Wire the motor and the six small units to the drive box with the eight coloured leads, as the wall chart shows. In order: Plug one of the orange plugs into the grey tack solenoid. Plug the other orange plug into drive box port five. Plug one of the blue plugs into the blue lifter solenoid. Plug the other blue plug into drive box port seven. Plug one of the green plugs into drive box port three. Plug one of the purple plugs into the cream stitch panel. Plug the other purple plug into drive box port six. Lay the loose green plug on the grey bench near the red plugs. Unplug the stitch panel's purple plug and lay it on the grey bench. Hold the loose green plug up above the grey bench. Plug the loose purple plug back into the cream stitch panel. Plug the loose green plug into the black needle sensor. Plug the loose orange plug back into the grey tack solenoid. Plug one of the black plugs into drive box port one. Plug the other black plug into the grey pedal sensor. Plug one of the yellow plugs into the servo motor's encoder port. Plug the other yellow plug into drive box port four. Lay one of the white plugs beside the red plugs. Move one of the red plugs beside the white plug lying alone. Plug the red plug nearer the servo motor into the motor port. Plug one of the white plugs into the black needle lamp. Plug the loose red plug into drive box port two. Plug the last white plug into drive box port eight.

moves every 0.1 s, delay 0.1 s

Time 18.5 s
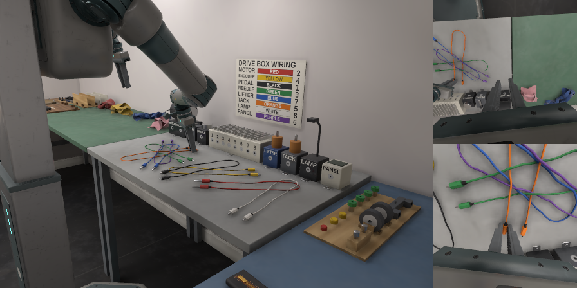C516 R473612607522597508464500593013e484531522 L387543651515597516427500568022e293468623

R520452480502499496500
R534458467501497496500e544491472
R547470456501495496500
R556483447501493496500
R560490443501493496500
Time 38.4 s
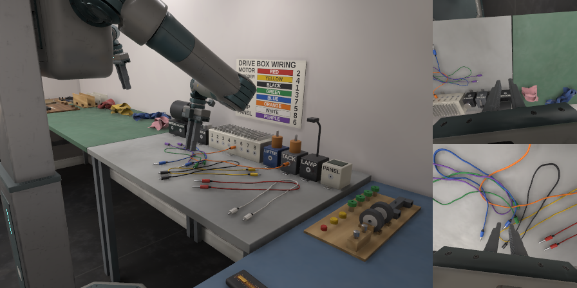C516 R472598563483598486565500424023e515529493 L387545650516597517427500569022e293468623

R499504495501507500500
R498508492501515500500
R496513489500523500500
R496516487500528500500
R496519486500530500500
R495522487500529501500
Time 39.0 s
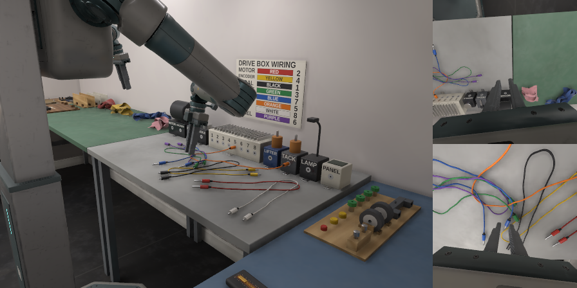C516 R471602560480598491543500410023e514535485 L387545650516597517427500569022e293468623

R497523490500522500500
R498522494
R499517497500505500500
R500512498
R500507499
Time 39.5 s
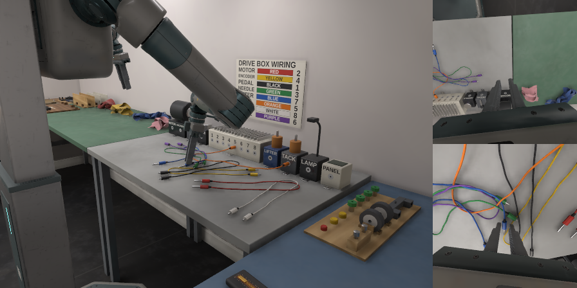C516 R470611557479598496521500402023e512540479 L387545650516597517427500569022e293468623

R500503499501500500490
R500500499
hold
hold
hold
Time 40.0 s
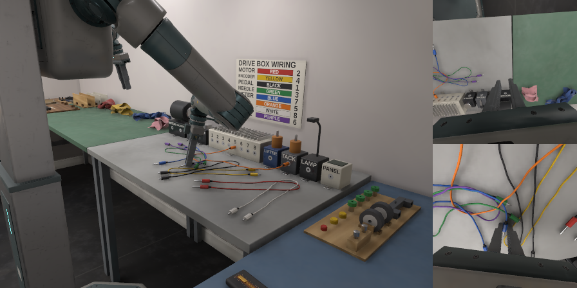C516 R470612557478598496521501402014e511541479 L387545650516597517427500569022e293468623

R500501499
R500502499
hold
R500501499500500500493
R500501498500500500493
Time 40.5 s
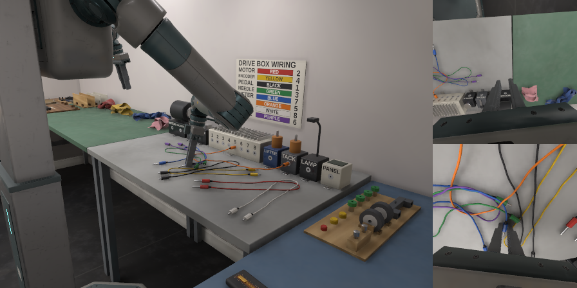C516 R470613557478598496521501402014e511541479 L387545650516597517427500569022e293468623

R500501498500500500493
hold
hold
hold
hold
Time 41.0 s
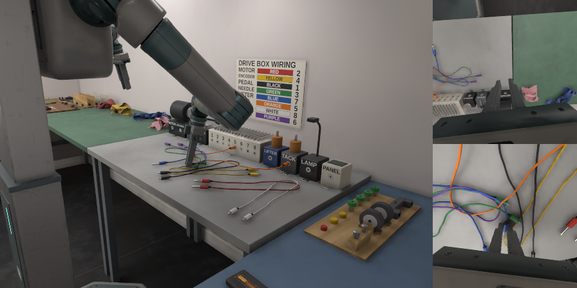C516 R470613557478597496521501402013e511541479 L387545650516597517427500569022e293468623

R511497501499500502500
R523493503499500504500
R538483506499500506500
R546473506499498507500
R547461501498489508500
R543454496498477507500
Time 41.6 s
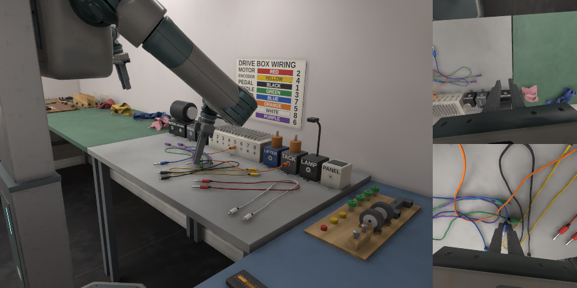C516 R480609559472596495521501402013e515537479 L387545650516597517427500569022e293468623

R537462491496460507500
R534475489496447506500
R532487488496439504500
R533492489498435501500 L500499499
R534494489499434500500
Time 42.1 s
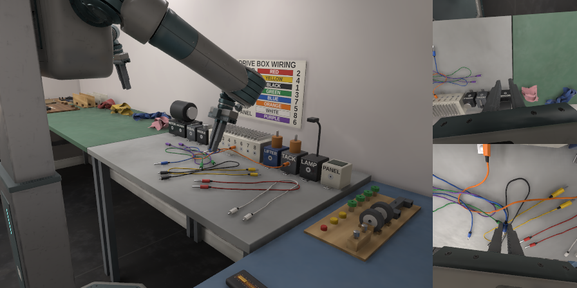C516 R496597557472593474569500428013e521523490 L387545650516597517427500569022e293468623

R534495488499433499500
R534495488499433499500
R534495489500433499500
R534495489500434499500
R533496489499434500500
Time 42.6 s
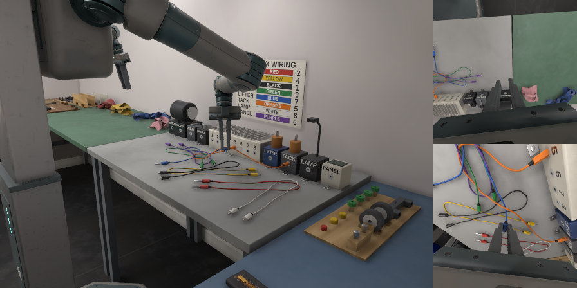C516 R510595553506592462599499515013e523513497 L387545650516597517427500569022e293468623

R533496489499434500500
R533496490499434500500
R533496490499435500500
R532496489499435500500
R532496489500434500500
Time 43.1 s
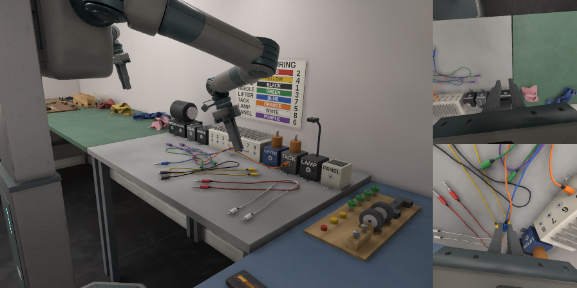C516 R524593549536592483546499589013e533503487 L387545650516597517427500569022e293468623

R532497490500434500500
R533501491500434500500
R534507494500437499500
R531519500500452499500
R527530506500470499500
